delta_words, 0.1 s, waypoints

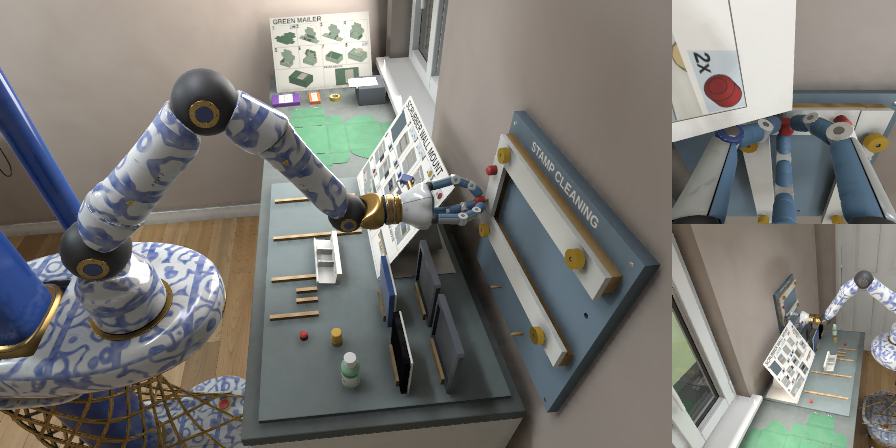R 247 530 634, 100 0 8, 4 -87 -50, 12, tips 0 -12 146, 14 8 145, -12 6 146. Base. Camera 801, -3 67 74, 100 4 0

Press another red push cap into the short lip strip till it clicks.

R right 1 up 3 away 1 tipaway 0 close 11t502513493i478488485m521491487 B500500500
